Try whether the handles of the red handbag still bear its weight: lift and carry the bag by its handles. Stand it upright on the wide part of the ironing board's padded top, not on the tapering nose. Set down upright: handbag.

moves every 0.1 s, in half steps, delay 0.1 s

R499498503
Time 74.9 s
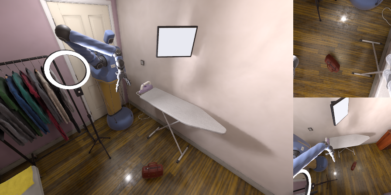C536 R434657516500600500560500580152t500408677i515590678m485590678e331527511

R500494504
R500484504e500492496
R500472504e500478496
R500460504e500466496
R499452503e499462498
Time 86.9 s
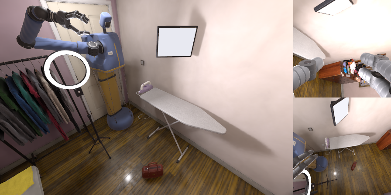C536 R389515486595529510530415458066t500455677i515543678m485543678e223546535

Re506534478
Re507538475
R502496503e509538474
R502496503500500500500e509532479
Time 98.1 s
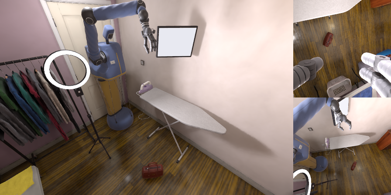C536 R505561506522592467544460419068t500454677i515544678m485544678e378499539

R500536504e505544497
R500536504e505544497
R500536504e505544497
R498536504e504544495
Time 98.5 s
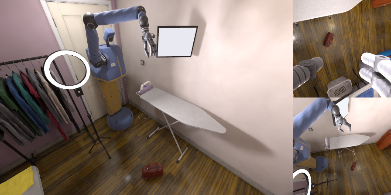C536 R505569506522592467544460419068t500454677i515544678m485544678e379508539

R498536504e504544495
R500536504e505546497
R500536504e505546497
R500536504e505546497
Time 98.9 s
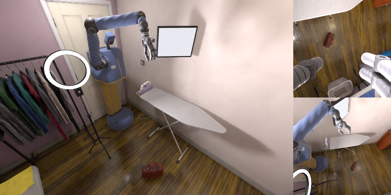C536 R505578506522592467544460419068t500454677i515544678m485544678e378517539

R498538505e505546497
R498540505e504546495
R500540504e504546495
R499538503e505546497
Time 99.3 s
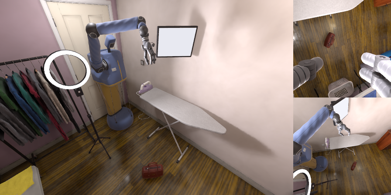C536 R505587506522592467544460419068t500454677i515544678m485544678e378526539

R499538503e505548497
R498536505e505546497
R498538505e504546495
R500540504e504546495
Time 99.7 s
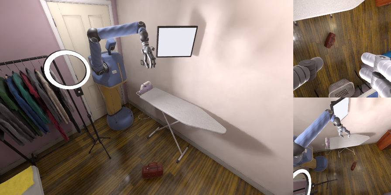C536 R505596506522592467544460419068t500454677i515544678m485544678e379535539

R500538504e505546497
R500536504e505544497
R500536504e504544495
R499536503e504544495
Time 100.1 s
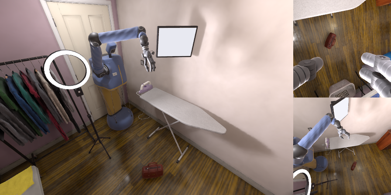C536 R505604506522592467544460419068t500454677i515544678m485544678e379544539

R498536504e503544498
R498538504e503546498
R500540504e505548497
R500538504e505548497
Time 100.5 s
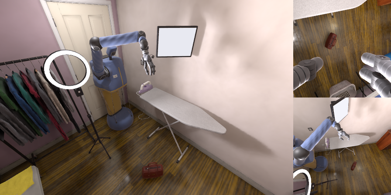C536 R505613506522592467544460419068t500454677i515544678m485544678e378552539

R500540504e504546495
R500538504e504544495
R499532503e503542498
R498526504e505542502
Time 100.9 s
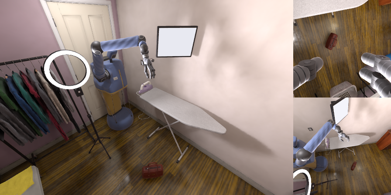C536 R505622506522592467544460419068t500454677i515544678m485544678e379561539

R498522505e506538503
R500516504e505526502
R500508504e505516497
Re504508495
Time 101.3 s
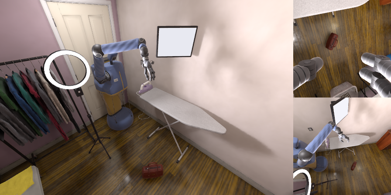C536 R505627506522592467544460419068t500454677i515544678m485544678e379568540

hold
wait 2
R499500503
R499504503e504512495
R500512504e504518495
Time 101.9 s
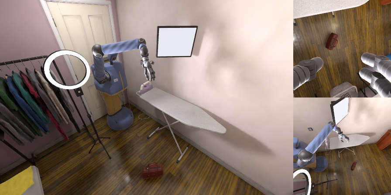C536 R505627506522592467544460419068t500454677i515544678m485544678e379568540

R500518504e503526498
R499522503e503530498
R499530503e503538498
R500534504e504544495
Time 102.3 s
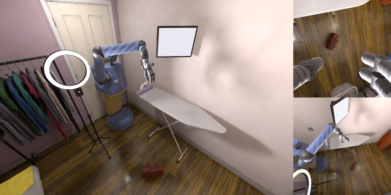C536 R505632506522592467544460419068t500454677i515544678m485544678e379572540

R498542505e503546494
R500546504e502546492
R499546503e501548490
R499542503e502548492
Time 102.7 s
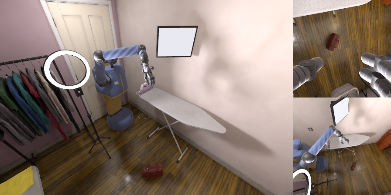C536 R505642506522592467544460420068t500454677i515544678m485544678e379581539

R499538503e504546495
R499536503e503544498
R500536504e503544498
R498538505e504546495
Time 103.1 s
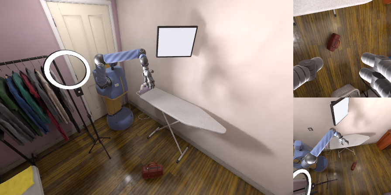C536 R505651506522592467544460419068t500454677i515544678m485544678e379590539

R499536503e504546495
R499538503e502546496
R499538503e503544498
R499540503e502546496
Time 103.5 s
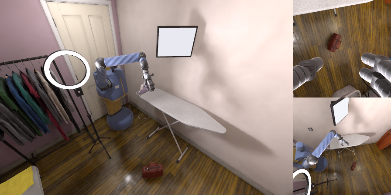C536 R505660506522592467544460419068t500454677i515544678m485544678e379599539

R500538504e504546495
R500536504e504544495
R499536503e502542496
R499536503e502544496
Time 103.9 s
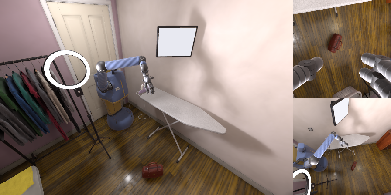C536 R505669506522592467544460419068t500454677i515544678m485544678e379608539

R499536503e502544496
R499534503e503542498
R500534504e503542498
R500536504e503544498
